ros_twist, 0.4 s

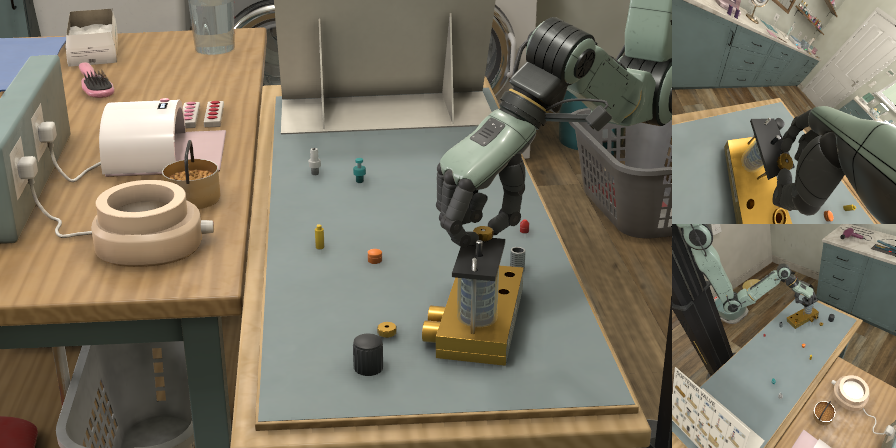R 503 260 142, 3 0 -100, 98 18 3, 14, tips 17 32 129, 29 77 131, 8 54 90, -14 50 79. Base. Camera 1060 1447 808, -26 -86 -44, -95 31 -3

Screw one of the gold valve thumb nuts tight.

twist: {linear: {x: 0.000, y: 0.000, z: 0.000}, angular: {x: 0.00, y: 0.00, z: 0.00}}
gripper: {position: 0.001}
thumb: {thumb_x: 0.001, thumb_y: 0.022, thumb_z: -0.002}
index: {index_x: 0.002, index_y: -0.025, index_z: -0.005}
middle: {middle_x: 0.000, middle_y: 0.000, middle_z: 0.000}
ring: {ring_x: 0.000, ring_y: 0.000, ring_z: 0.000}
cmd_vel: {linear: {x: 0.000, y: 0.000}, angular: {z: 0.000}}
